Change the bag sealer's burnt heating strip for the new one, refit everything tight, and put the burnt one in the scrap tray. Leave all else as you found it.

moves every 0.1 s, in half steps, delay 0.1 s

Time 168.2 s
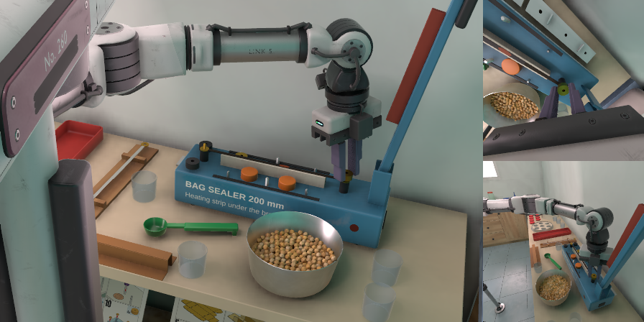C531 R556650490515599495577491563020e458595474

R498502501498480501500
R498500501498492501500
R500498500
hold
hold
hold
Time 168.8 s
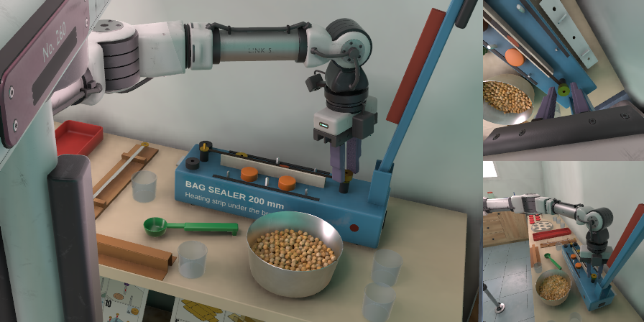C531 R556650491515599495571493570029e459595474

hold
R500500500503522497500
R500500500506548498500
R500500500510574497500
R500502500513594497500e502500499
R500502500515604496500
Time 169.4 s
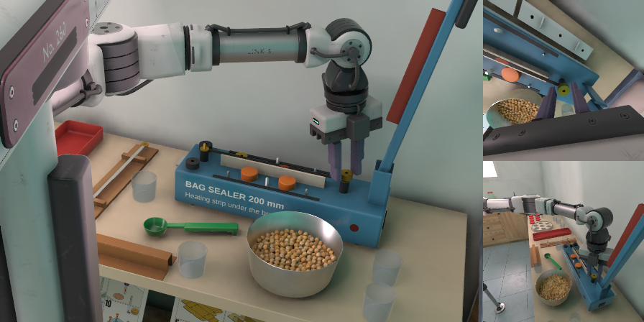C531 R556650490515599495596487525029e458596474

R500500500515606496500e500496500
R500500500515604496500
R501498502515604496500e500494500
R500500500515606496500
R500500500515606496500
